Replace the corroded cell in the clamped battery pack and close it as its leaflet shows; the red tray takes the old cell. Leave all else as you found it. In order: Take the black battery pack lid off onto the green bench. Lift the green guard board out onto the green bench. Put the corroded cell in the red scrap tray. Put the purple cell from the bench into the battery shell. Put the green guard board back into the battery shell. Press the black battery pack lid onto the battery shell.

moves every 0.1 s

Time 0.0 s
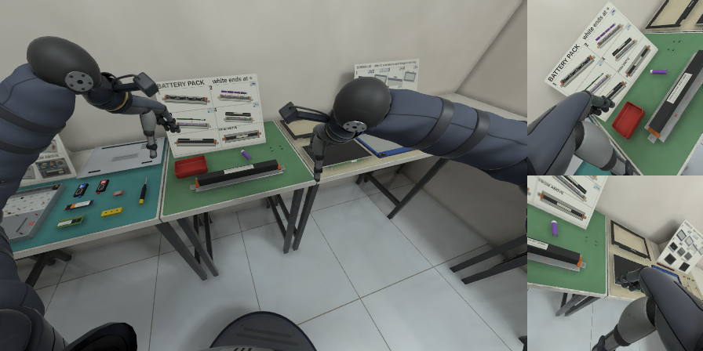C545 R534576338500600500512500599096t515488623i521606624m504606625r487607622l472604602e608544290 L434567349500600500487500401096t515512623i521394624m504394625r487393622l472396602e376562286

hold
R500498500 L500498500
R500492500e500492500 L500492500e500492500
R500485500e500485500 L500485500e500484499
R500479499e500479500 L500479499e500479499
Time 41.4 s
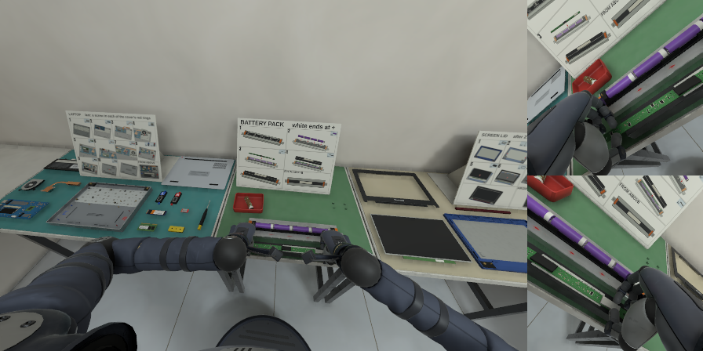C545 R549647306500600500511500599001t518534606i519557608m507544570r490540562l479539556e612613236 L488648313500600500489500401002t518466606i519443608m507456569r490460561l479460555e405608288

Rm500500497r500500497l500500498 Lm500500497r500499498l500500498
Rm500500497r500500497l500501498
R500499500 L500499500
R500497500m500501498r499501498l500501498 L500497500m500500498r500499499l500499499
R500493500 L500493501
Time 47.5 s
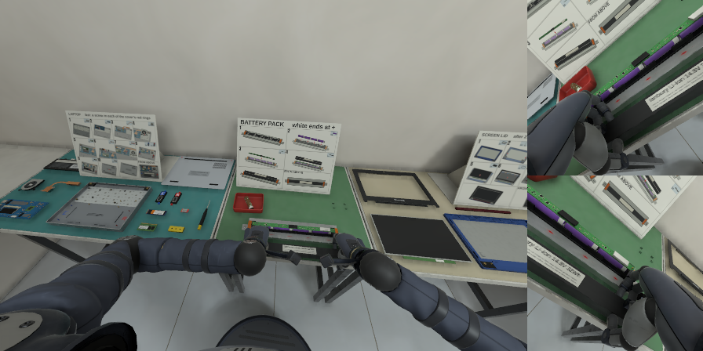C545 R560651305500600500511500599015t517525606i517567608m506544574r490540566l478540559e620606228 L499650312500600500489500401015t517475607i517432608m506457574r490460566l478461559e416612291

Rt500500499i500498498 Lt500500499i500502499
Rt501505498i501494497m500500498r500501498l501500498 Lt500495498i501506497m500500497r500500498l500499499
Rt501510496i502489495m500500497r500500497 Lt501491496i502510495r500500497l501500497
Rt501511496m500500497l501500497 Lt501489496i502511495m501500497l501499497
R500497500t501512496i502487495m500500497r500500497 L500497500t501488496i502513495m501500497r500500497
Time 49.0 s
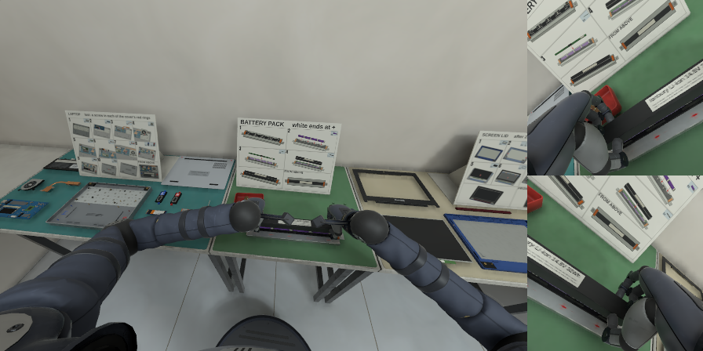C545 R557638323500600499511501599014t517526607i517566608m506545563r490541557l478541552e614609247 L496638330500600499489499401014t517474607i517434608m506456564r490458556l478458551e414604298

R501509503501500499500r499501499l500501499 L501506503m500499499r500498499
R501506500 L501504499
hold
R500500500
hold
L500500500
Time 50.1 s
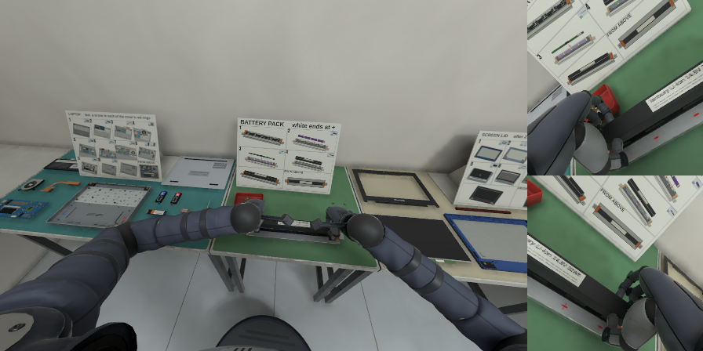C545 R557642324500600500511500599014t517526607i517566608m506545563r490542556l478542551e613610246 L496641331500600500489500401014t517474607i517434608m506455563r490457556l478458551e413605297

R499501500 L499503500
R499501500 L499502499
R500501500 L499501498
R500501500 L499503499e499498501
L500503500
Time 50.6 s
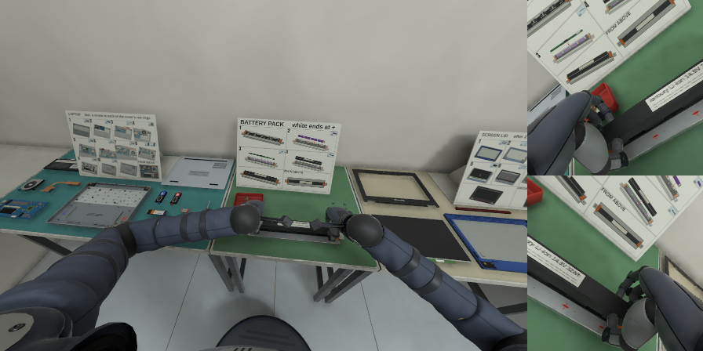C545 R557642324500600500510500599014t517526607i517566608m506545563r490542556l478542551e613610246 L496642331500600500489500401014t517474607i517434608m506455563r490457556l478458551e413605297

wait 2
R500500500
hold
R500501500 L500500500
R500504500 L500504500
R500508500 L500508500
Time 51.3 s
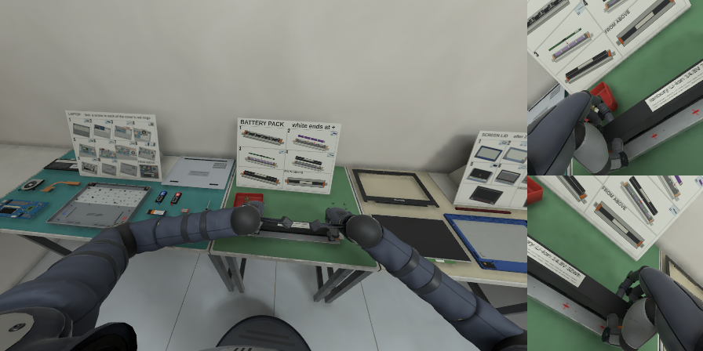C545 R557644324500600500510500599014t517526607i517566608m506545563r490542556l478542551e613611246 L496644331500600500489500401014t517474607i517434608m506455563r490457556l478458551e413605297

R500509500 L500509500
R500508500 L500508500
R500507500 L500507500
R500508499 L500508499
R500508500 L500508500
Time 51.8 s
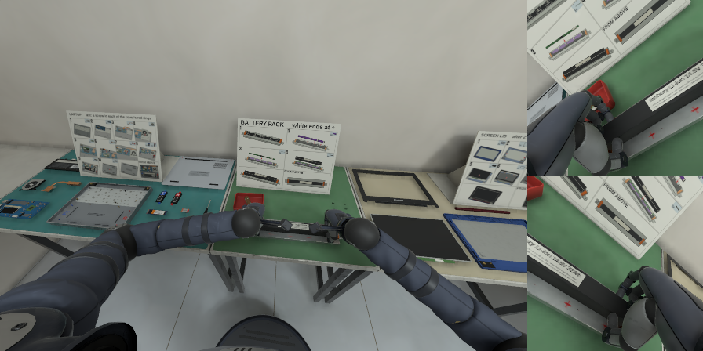C545 R557646325500600501511499599014t517527606i517566608m506545563r490542556l478542551e613611245 L496646332500600501489501401014t517473606i517434608m506455563r490457556l478458551e413606297

R500507500 L500507500
R500505500 L500505500
R500502500 L500502500
R500500500 L500500500
R500498500 L500498500
L500497500
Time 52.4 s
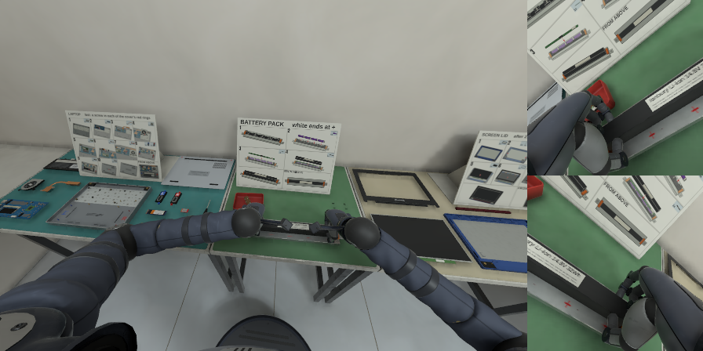C545 R557646324500600500511500599014t517526607i517566608m506545563r490542556l478542551e613611245 L496646331500600500489500401014t517474607i517434608m506455563r490457556l478458551e413606296

R500498500
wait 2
Rt500506498i501493497 L500499500t501494498i501507497
R500499500t500500499i500499500 L500500500t500500499i500501500
R500500500t500498500i500502500 Lt500502500i500498500
R500499500t500497500i500503500 L500499500t500503500i500497500
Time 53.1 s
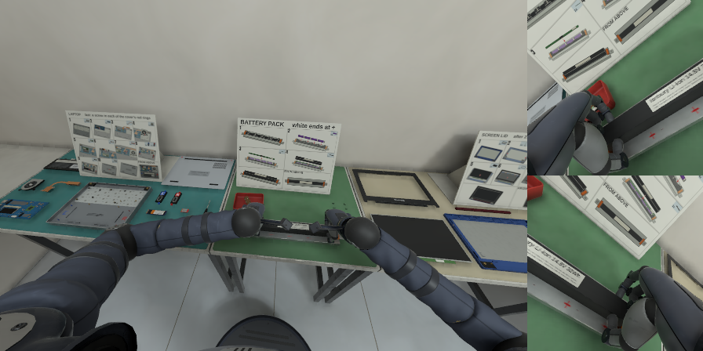C545 R557646324500600500511500599016t517525607i517567609m506545563r490542556l478542551e613611245 L496646331500600500489500401016t517475607i517433609m506455563r490457556l478458551e413606296

R500496500t500496501i500504500 L500496500t499504501i499496500
R500490499t499493500i499508499m500499503r500499502l500499501 L500490499t499507500i499492499m500501503r500501502l500501501
R500482499t499495499m500500506r501497503l501497503 L500482499t499505499m500501507r500504504l501503503
R501475499m500500506r500499506l500499504e505492509 L499475499t500503499m500502507r500501505l501502505e500490509
R504468495m500500506r500499504l501499503 L495468496m500501507r500501503
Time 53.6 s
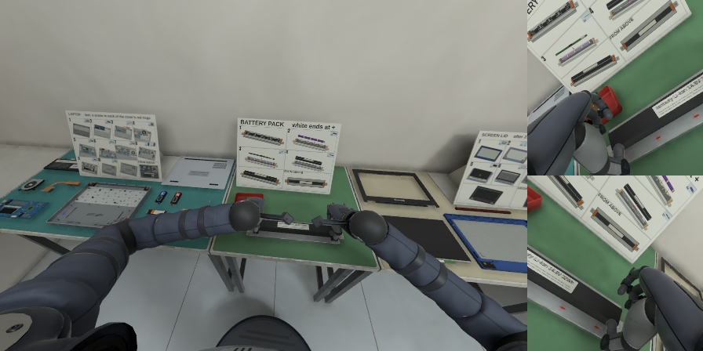C545 R557636324500600500511500599026t516518606i516575608m506544569r490540561l478540554e614609247 L495636330500600500489500401026t516482607i516425608m506457570r490459560l479461554e413603298

R508463490m500499505r500500503l501499505 L489464492m500500505r499499505l500500502
R511467486m500499504r500500502 L486467489l500500503
R511476486r500500502l500500504 L486475489
R506488492r500500502l500500502 L492487493m500500501r500500502l500500503
R502496498m500500501r500500502
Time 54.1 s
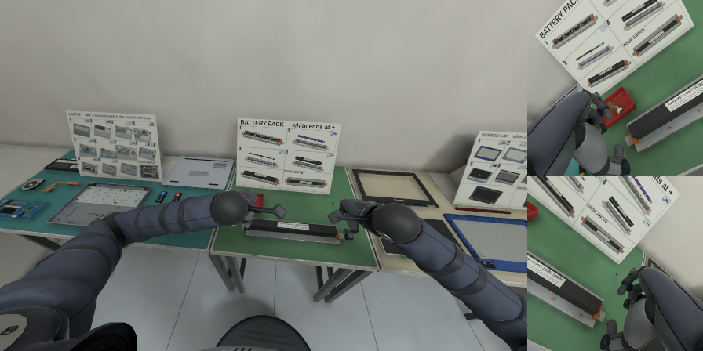C545 R562623318500600500511500599026t516518606i516576608m506543573r490540564l479539559e619603247 L490623326500600500489500401026t516482607i516424608m506456574r490459564l478461558e409599300

Rr500500502
Lr500501501l501500501
hold
hold
hold
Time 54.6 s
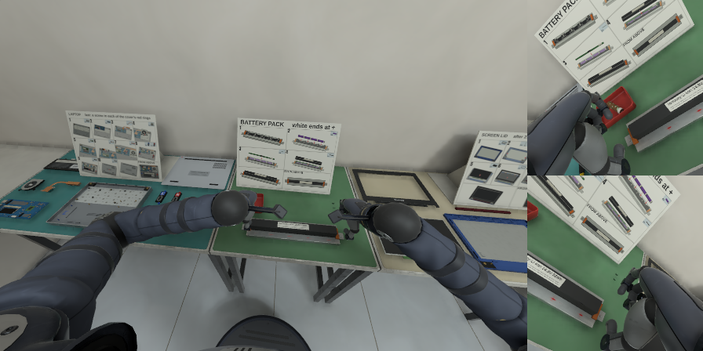C545 R562623318500600500511500599026t516518606i516576608m506543574r490540566l479539559e619603247 L490623326500600500489500401026t516482607i516424608m506457574r490460566l479461560e409599300

hold
hold
hold
hold
hold
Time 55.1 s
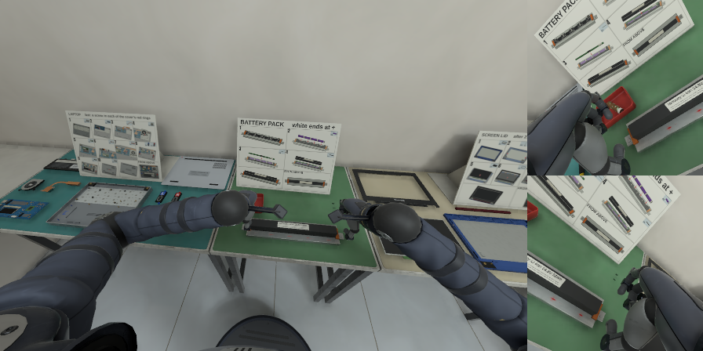C545 R562623318500600500511500599026t516518606i516576608m506543574r490540566l479539559e619603247 L490623326500600500489500401026t516482607i516424608m506457574r490460566l479461560e409599300

hold
hold
hold
hold
hold
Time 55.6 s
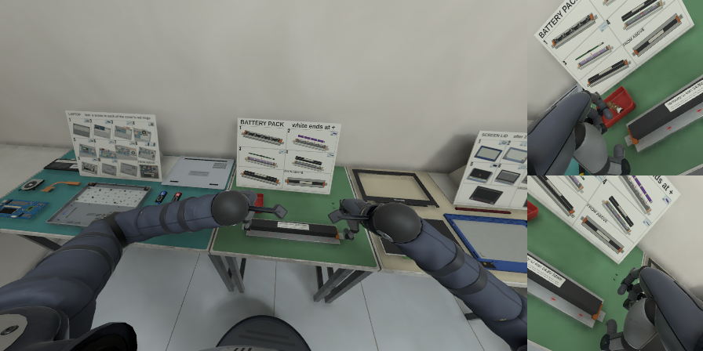C545 R562623318500600500511500599026t516518606i516576608m506543574r490540566l479539559e619603247 L490623326500600500489500401026t516482607i516424608m506457574r490460566l479461560e409599300

done
